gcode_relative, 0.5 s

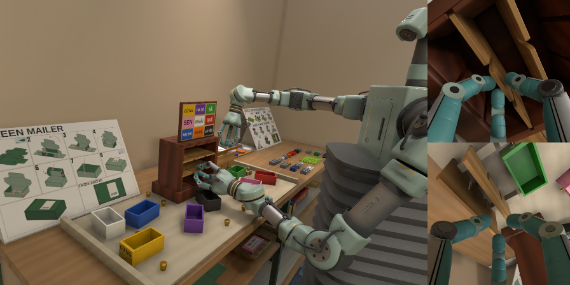R 598 -354 158, 12 25 -96, -16 96 23, 23, tips 0 -20 147, 17 10 147, -17 10 147. L 640 -63 105, 92 -38 8, -7 2 100, 12, tips 0 17 147, 8 -8 146, -11 -8 145. Base. Camera 388 837 456, 22 -95 -24, -97 -24 9

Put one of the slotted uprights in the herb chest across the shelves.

T1 G91 G1 X-0.3 Y0.9 Z-5.6 A0.2 B0.4 C-0.1 S23.4
T2 G91 G1 X-25.0 Y66.9 Z25.0 A-16.0 B21.0 C-2.5 S23.3
T2 M100 (thumb) 0.0 2.3 -1.0
T2 M100 (index) 5.9 -1.6 0.5
T2 M100 (middle) -5.3 -2.3 1.8
